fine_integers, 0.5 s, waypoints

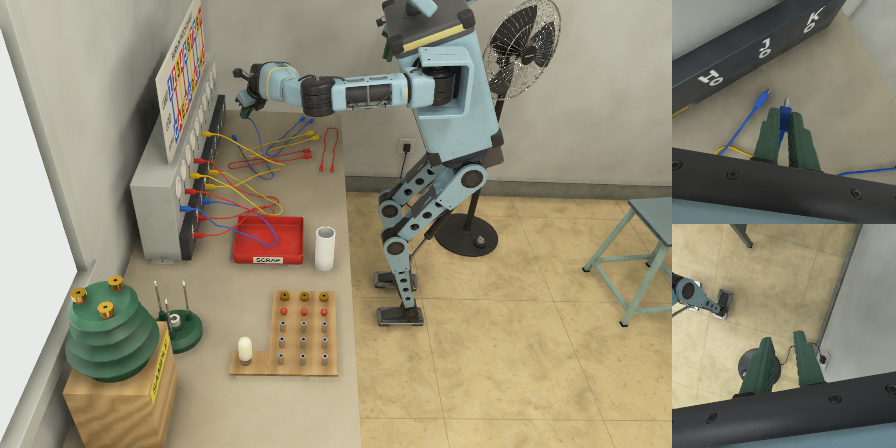R 108 -553 102, 22 12 -97, 49 -87 0, 22. L 638 -20 104, 36 -34 -87, -68 -73 0, 11. Base. Camera 386 1773 1117, -4 -77 -64, -100 0 6
10799,-55258,10170,-29593,-7795,-3725,2170,63837,-1986,10449,26684,-10513,6987,1072,0,0,0

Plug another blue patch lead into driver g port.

10802,-55227,10188,-29595,-7798,-3717,2170,60874,6334,11834,29469,-3983,7791,0,-11,1,2
